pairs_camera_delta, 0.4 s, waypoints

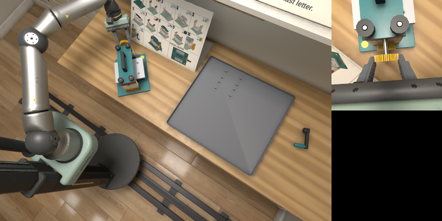R -211 -351 1045, 19 68 71, -98 17 9, 44. Base. Camera 958, -14 -29 -95

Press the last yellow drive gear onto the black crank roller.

position x=+2 y=+14 z=-5 rotation rx=-0.1 ry=+0.0 rz=+0.0 grip=-12 | base forward=+0 left=+0 turn_left=+0.0
